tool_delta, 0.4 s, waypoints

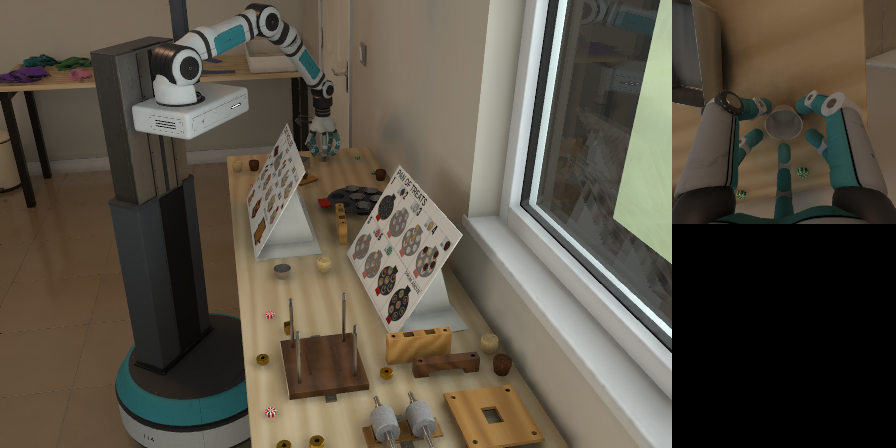R -54 887 2352, 0 100 0, 91 0 42, 58, tips 0 -37 147, 35 -12 147, 22 30 147, -21 30 147, -35 -11 147. Base. Camera 1773, 0 46 89, 100 0 0

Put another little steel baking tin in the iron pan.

R500500506500500500486t500508500i495502500m497495500r503495500l505501500 B500500500
